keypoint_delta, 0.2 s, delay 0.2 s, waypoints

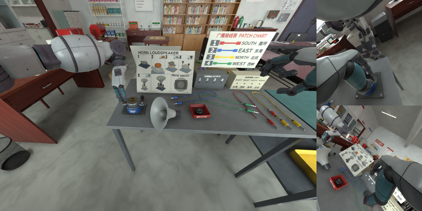R 423 195 352, -13 89 43, -47 -44 76, 38, tips 22 18 144, 22 98 145, 9 54 93. L -209 373 497, 2 100 0, -26 1 97, 14, tips 18 -40 153, 31 -75 154, 5 -74 153. Base. Camera 1270, 0 66 75, 100 0 0

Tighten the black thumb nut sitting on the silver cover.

R499499499502502498497498505t500501500i500500500m500500500 L501499502517500484476501513t500500499i500499500m500499500 B500500500
